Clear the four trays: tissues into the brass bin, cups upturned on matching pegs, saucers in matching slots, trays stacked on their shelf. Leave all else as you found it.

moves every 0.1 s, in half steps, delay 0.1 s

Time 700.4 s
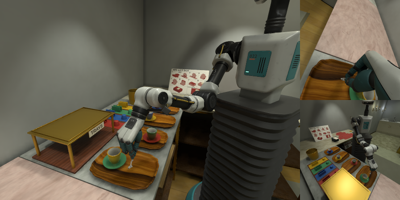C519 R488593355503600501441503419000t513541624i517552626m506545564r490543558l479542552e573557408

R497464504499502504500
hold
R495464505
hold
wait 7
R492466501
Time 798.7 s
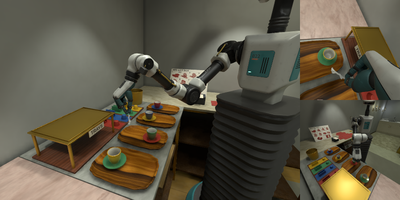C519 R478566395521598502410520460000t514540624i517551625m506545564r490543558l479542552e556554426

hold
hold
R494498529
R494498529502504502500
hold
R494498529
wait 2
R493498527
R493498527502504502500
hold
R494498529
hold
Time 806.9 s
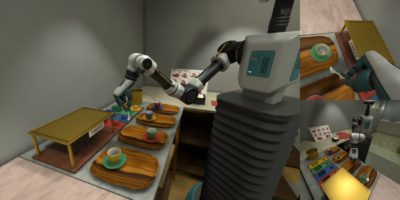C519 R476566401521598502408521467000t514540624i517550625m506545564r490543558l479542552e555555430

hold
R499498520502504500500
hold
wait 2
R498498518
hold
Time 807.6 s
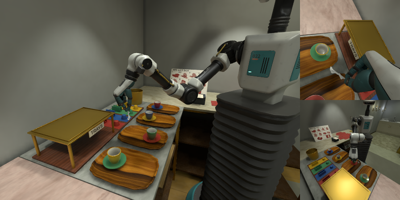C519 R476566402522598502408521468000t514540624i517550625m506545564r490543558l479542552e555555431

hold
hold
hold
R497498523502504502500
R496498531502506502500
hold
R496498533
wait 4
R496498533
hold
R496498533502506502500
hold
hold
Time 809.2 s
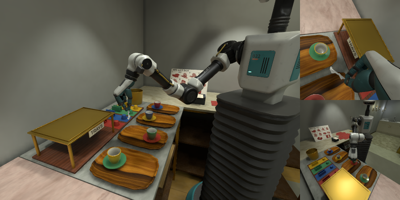C519 R476566403522598502407521469000t514540624i517550625m506545564r490543558l479542552e555555431

hold
R496498531
hold
hold
R495498527
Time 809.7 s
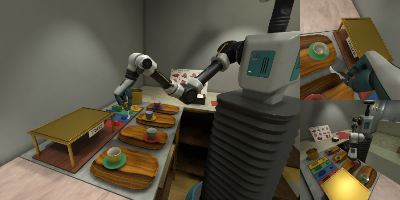C519 R476566404522598501407521471000t514540624i517550625m506545564r490543558l479542552e555555432

hold
hold
R495498525
hold
hold
hold
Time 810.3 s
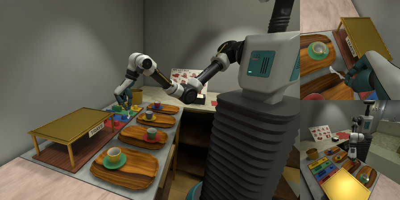C519 R476566404522598501407521471000t514540624i517550625m506545564r490543558l479542552e555555433

R497498523502502500500
hold
hold
R497498521
R497498521
hold
R497498521
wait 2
R496498519500502502500
R496498519
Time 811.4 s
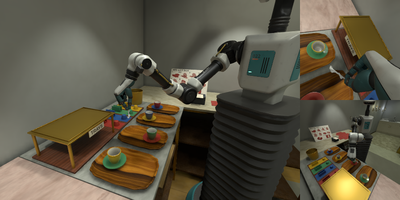C519 R476566406523597502407522472000t514540624i517550625m506545564r490543558l479542552e555555433

hold
R496498519
hold
R496498519502502502500
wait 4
R498498516
hold
hold
R498498514
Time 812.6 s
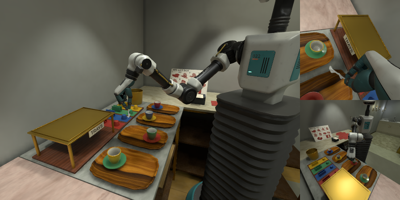C519 R476566407522597502406522473000t514539624i517550625m506545564r490543558l479542552e555555434

R498498514
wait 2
R497498523500504500500
R496498531502506500500
R496498533
R496498531502506500500
R496498531
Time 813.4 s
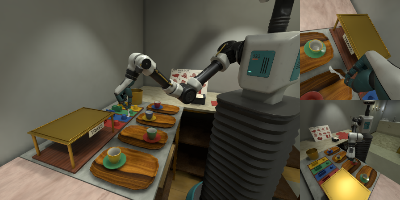C519 R476566408523597501406522474000t514539624i517550625m506545564r490543558l479542552e554555435

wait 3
R496498529502504502500
hold
hold
R495498527
hold
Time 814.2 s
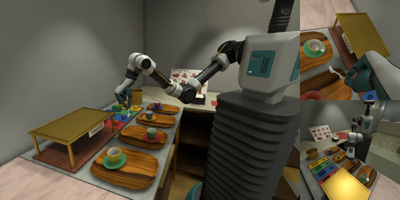C519 R476566409523597501406523475000t514539624i517550625m506545564r490543558l479542552e554555435

hold
R495498525
R495498525502504502500
hold
R495498525
hold
R495498527
hold
hold
hold
R495498527
hold
hold
R495498527
hold
R495498527502504502500
hold
R496498529
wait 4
R496498529
hold
R496498529502504500500
hold
hold
R496498529
hold
R496498529
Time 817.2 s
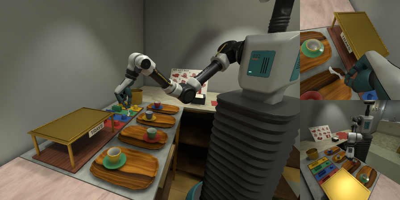C519 R475566409523597501405523477000t514539624i517550625m506545564r490543558l479542552e554555436

hold
R496496529502504502500
R496496529
hold
hold
R496496529
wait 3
R496496529
hold
hold
R496496529
hold
hold
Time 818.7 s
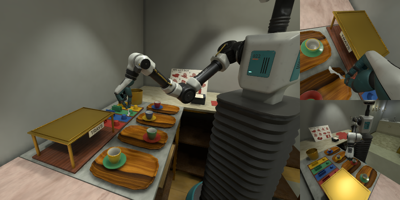C519 R475566410524597501405523478000t514539624i517550625m506545564r490543558l479542552e554555437

hold
R496496529502504502500
hold
hold
R495498527
hold
R496498529
hold
hold
hold
hold
R494498531
hold
R494498531502504502500
hold
hold
hold
R494498533
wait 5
R494498535
R494498535504506501500
hold
hold
hold
hold
R494498535
R494498535
hold
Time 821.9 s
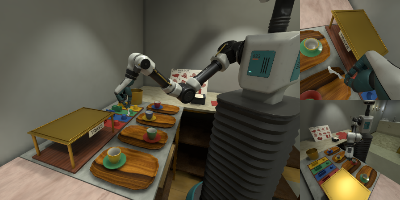C519 R475566411524597500405523479000t514540624i517550625m506545564r490543558l479542552e554555437

R494498533502504502500
hold
hold
hold
hold
R494496533
hold
R494496533502504502500
hold
hold
R494496531
R494496529
hold
hold
hold
hold
hold
hold
R494496531
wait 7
R496496531
hold
R496496531
hold
R496496531
hold
hold
R496496531502504502500
hold
hold
R496496533
hold
hold
hold
hold
R494496533
hold
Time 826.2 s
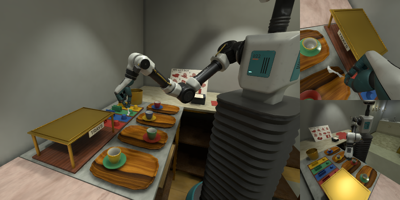C519 R475566412524597500405524480000t514540624i517550625m506545564r490543558l479542552e553555438

hold
R494496535
hold
hold
hold
R494498535504506501500
hold
hold
hold
hold
R495498537
hold
hold
hold
hold
hold
R494498533
R496498529502502502500
hold
hold
hold
hold
hold
hold
hold
hold
hold
hold
hold
hold
R494498531502504502500
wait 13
R496496533
hold
R496496533504504500500
hold
hold
hold
hold
hold
hold
hold
R494496533
hold
hold
hold
R494496531502506502500
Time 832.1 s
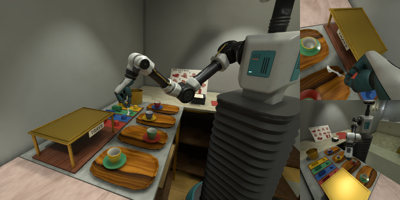C519 R475567413524597501405524481000t515540624i517550625m506545564r490543558l479542552e553555438

hold
hold
hold
hold
hold
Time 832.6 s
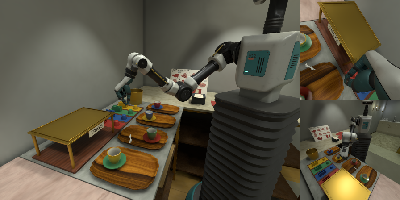C519 R472566422524597500404524485000t514540624i517550625m506545564r490543558l479542552e553554440

Rt501504499i501496499m500500501r500499500l500499501
Ri501497499m500499502r500499501
Rm500499503r500499502l500499502
Ri500498499
Rt501503499i499500500m500500503r500499503l501499502
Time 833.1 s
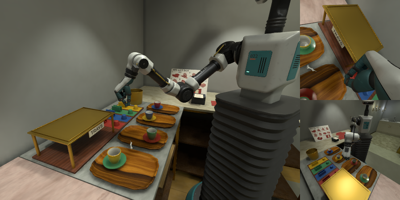C519 R473566418524597501404524484000t514539625i518550625m506544566r490542559l478541553e553555438

Ri500501500m500500504r500499504l501499503
R505500495m500500504l500499503
Rt501505498i501498499m500500501r500500501l500500501
Rt501504499i500501500m500500501l500500501
Ri500501500r500500501
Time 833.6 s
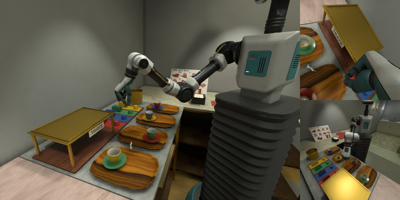C519 R473566418524597501404524484000t514538625i518549625m506544571r490541563l479539557e553555438

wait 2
Rt501504499
Rm500500501
Ri500502500
hold
Rt501503498
Rr500500501
Rt500504499i500501500
Rt500506498i500499499m500500499r500500499l500500499
R505504495t500505499i500501500
R509512489502504502500t500499499i499507501r500499500l501500500
R511526476503512506500t501492500i498518503m500500502r500500502l501500502
R515542460501522510500t501489500i498520502r500500502l500500502
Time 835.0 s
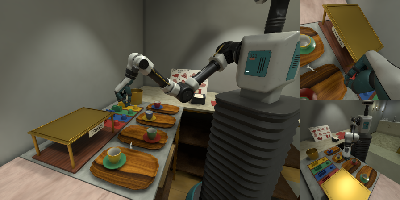C519 R474567417524597501404523485000t514538624i518549625m506544572r490540564l479539557e554555438

R520554447502528514500t501492500i498516500m500500502
R523564441504532516500t500496500i499504498r500500501l500500501
R524568436504534516500t500499500
R524570436504534516500
R523566439504532516500t500501500
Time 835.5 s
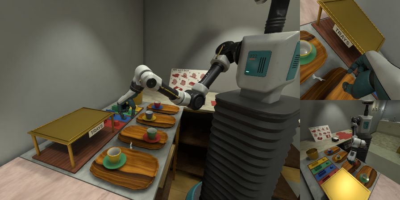C519 R477581405513599498401513509012t515528624i515566626m506544574r490540566l479539559e566563426

R521566441502530514500
R518554449501526512500
R516540464501520510500
R511522478501512506500
R507510491
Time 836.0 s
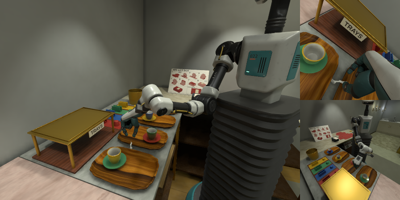C519 R481595392502600499406502533011t515528624i515566626m506544574r490540566l479539560e577565415

R504502498500500502500
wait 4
R504500500
hold
hold
R502524502t500499501i499502500
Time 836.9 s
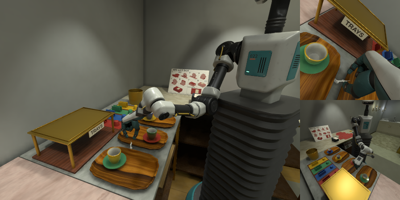C519 R481596390500600499406501535011t515528624i515566626m506544574r490540566l479539560e578565414

R502546504
R504560503t500499500
R504556501500500500500i500501500
R504542500
R504524498
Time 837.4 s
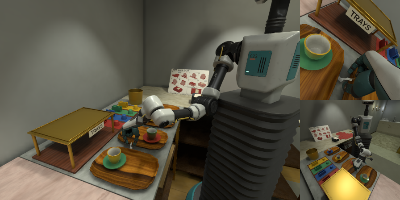C519 R481606391500600499406501535013t515527624i515568626m507544574r490540566l479539560e579567417

R504510498
hold
hold
hold
Rt500505500i500494500
R504502500
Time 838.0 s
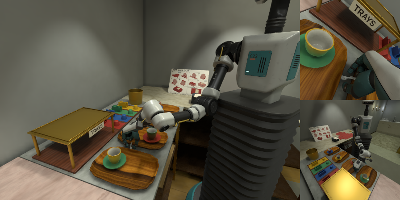C519 R481610391500600499406501535013t515527624i515568626m507544574r490540566l479539560e579567417

Ri501494500
Rt500504500i501494500
Rt500504500i501494500
Rt500504500i501494499
Rt500504500i501493499
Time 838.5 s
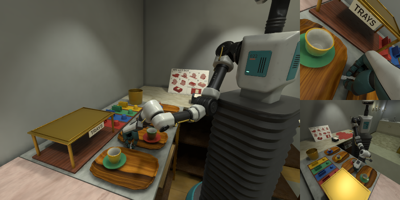C519 R481610391500600499406501535001t515535624i516557626m506544574r490540566l479539560e579567417

Rt500504500
Rt500504500i500496500
Rt500504500i500496499
Rt500505500i501495499
R502496498t500507499i501494498
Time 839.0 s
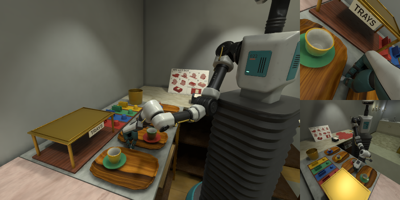C519 R481610391500600499406501535000t515538625i516553626m506544574r490540566l479539560e579567417

R502492498t500508499
R504486500t501506498i501494498
R504480500t502511496i502489496m500500498r500500498l500500498
R504478500t502515494i503484494m500500497r500500497l501500497
Rt502517494i503484494m500500497r500500497
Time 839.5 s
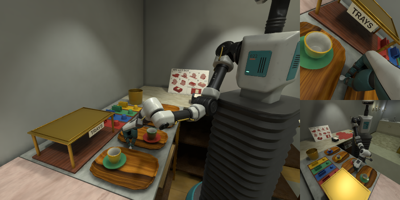C519 R481607391500600499406501535000t515539625i517553626m506544573r490540565l479539558e579567417

R504494498i502484494m500500497r500500497l501501497
Rm500500497r500500497
Rm500500497r500500497l500500498
Rm500500497r500500497l500500498
Rm500500497l500500498
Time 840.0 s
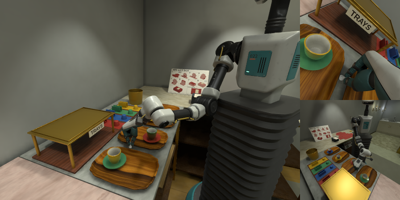C519 R481605391500600499406501535000t515539625i518553626m506544568r490540560l479540554e579567416

Rm500500497r500501497l500501498
Rm500500497l500501498
hold
Rm500501498r499501499l500501499
hold
Rr499501499
R504496500r500501499
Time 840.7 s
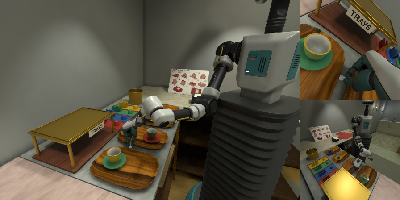C519 R481605391500600499406501535000t515539625i518553626m507545563r490542557l478542551e579567416

R504484500
R504464501
R503440508
R499424524500500498500
R495426553501498496500
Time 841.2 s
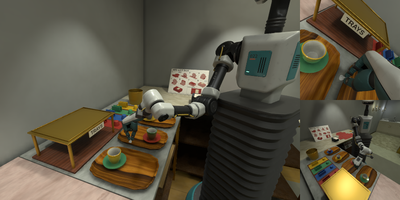C519 R481597393500600498406501535000t515539625i518553626m507545563r490543556l478542551e578566416

R492434580501496494500
R488440596499496492500
R489442602499498492500
R489446606501500494500
R489454606501504496500
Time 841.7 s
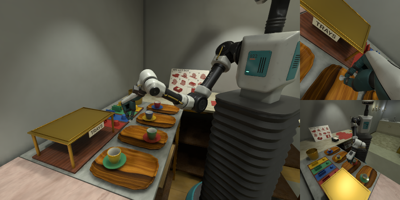C519 R478581414506600498406507533000t515539625i518553626m507545563r490543556l478542551e570566427

R492462610504512498500
R492470614504518501500
R495480618505524505500
R495486620507528507500
R495488620507530509500
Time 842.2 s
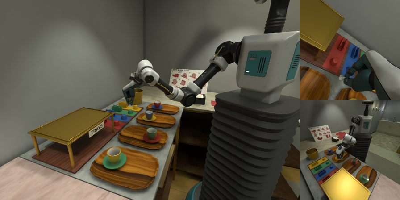C519 R475573444505600500412505546000t515539625i518553626m507545563r490543556l478542551e562565450

R495488622507532509500
R495490620507532509500
R495490620507530509500
R495490620507530509500
R499492619507530507500
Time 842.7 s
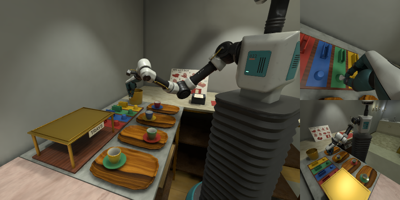C519 R472570475498600505427495568000t515539625i518553626m507545563r490543556l478542551e561561475

R501496619505528505500
R503498619505526505500
R507500618505522505500
R511504618504522503500
R513504617504520503500
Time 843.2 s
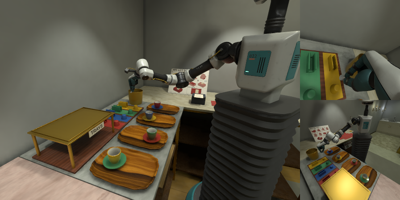C519 R471570505495599510445489583000t515539625i518553626m507545563r490543556l478542551e564549499

R513504617504520503500
R515502617504520503500
R517504617502522504500
R518506611502520504500
R519512600504518503500
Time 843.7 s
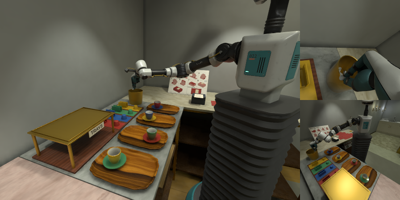C519 R471572534495599513460486591000t515539625i518553626m507545563r490543556l478542551e568534513

R519520584504514503500
R518532562502510504500
R517542540
R515550522500504502500
R515554510
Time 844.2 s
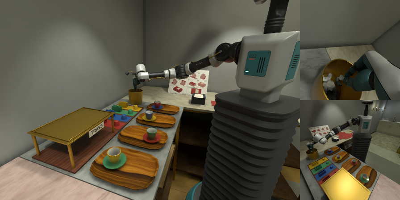C519 R472580551496599515469484594000t515539625i518553626m507545563r490543556l478542551e567535512

R515552504
R514536502
R516520502
R516504500
hold
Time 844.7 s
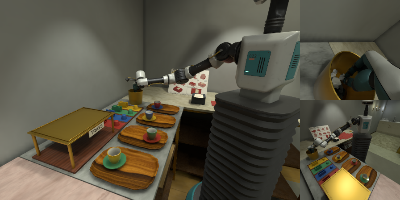C519 R472592552496599515469485594000t515539625i518553626m507545563r490543556l478542551e566543505

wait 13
R514490502t501516494i501485494
Rt501509496i500492496m500499503r500499502l500499501
Rt500498498i498504499m500498507r500498506l501498505
Rt500491499i497511499m500499507r500497506l501497506
Rt500489500i498512500m500500506r500499507l500499506
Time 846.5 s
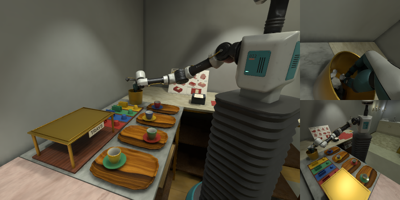C519 R472591552496599515469484594000t515539624i517554625m507543566r490541559l478540553e566543505

Rt500492501m500501504l500500504
Rt500497500i500503500m500500502
Rm500500502r500500501
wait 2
R516492500
hold
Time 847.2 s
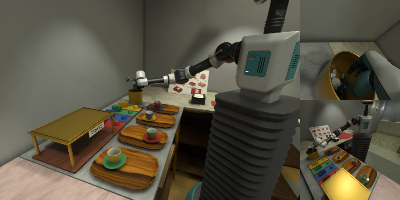C519 R472591552496599515469484594010t515529624i516564625m507544574r490540566l479539559e566543505

hold
R516482500
R516470500
R516448500
R518432500
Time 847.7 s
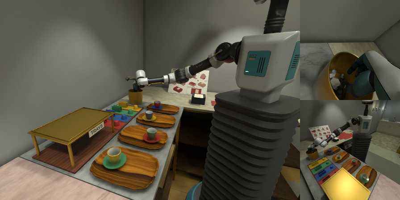C519 R472589552496599515469484594010t515529624i515565625m507544574r490540566l479539559e566542507

R518420500
R520422499
R520436499
R520456501
R520478501
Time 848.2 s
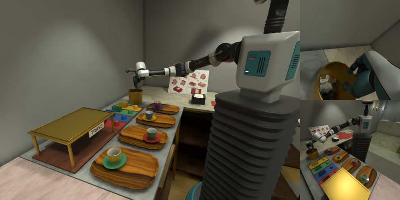C519 R472573551496599516470484594010t515529624i515565625m507544574r490540566l479539559e568531514

hold
R520494501
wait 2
Rt500499501i500502501m500500501
Rt500491502i500512502m499501510
Rt500476502i501525502m498512533
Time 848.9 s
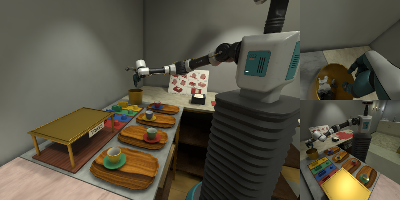C519 R472571551496599515470484594012t515528625i516566626m507543575r490540566l479539559e568529515

Rt500466499i504532499m498538546
Rt500470497i507527497m498557537
Rt500482497i507516497m502543516
Rm502526501
Rm502511499
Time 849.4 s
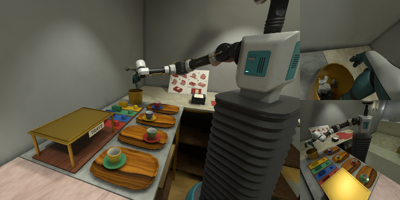C519 R472571551496599515470484594096t515489623i523605624m505598626r490540566l479539559e568529515

hold
R516492496500498502500t500511501i500488501m500488500
R510490485496494502500m500488500
R501488464491486505500t500507501i500495500m500490500
R488484439485476506500t500502500i500499500m500499500
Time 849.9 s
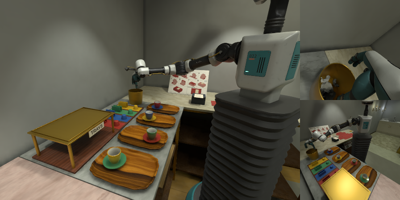C519 R471571548495599513467486593081t515498624i524594625m506595625r490540566l479539559e568529515

R480480420481468506500t500511501i500495501m500495500r500500499l500500499
R476478408477464509500t500503500i500497500m500499500r500500501l501500500
R478480404477462509500t501512501i500494501m500493500r500500499l500500499
R482480404477464509500t500497499i500501499m500501500r500500501l500500501
R485484397477464509500
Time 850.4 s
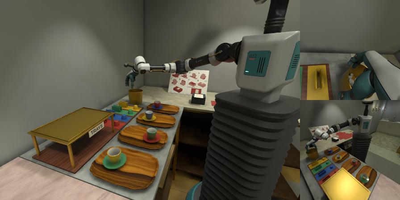C519 R462568526490599494441499581067t515508625i524590626m506589625r490540565l479539559e567527515

R489486397477464509500i500502499
R493488396477464511500
R497488396479464511500
R501490395479464509500
R503492395479466509500
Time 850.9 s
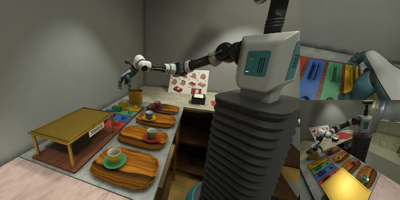C519 R457565497488595471419507557075t515502624i524592625m506592625r490540566l479539560e565530513

R507494394477466509500
R513494392477466509500
R517494393479466509500
R521496393479466509500
R525498392477466509500
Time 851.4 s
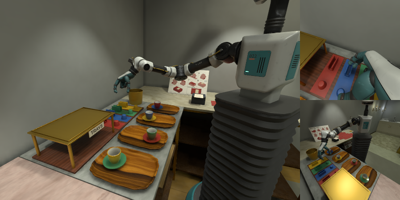C519 R458564469494587451405510529075t515502624i524592625m506592625r490540566l479539560e564537508

R527498392477468509500
R531500395477468509500
R537502395477468509500
R542504398477470507500
R542504404479472507500
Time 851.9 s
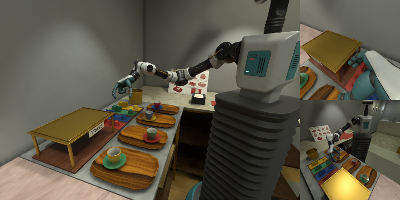C519 R465563441505576435400505499075t515502624i524592625m506592625r490540566l479539560e564546501

R538504421481476506500
R529502444486482504500
R518502469492490503500
R510500487
hold
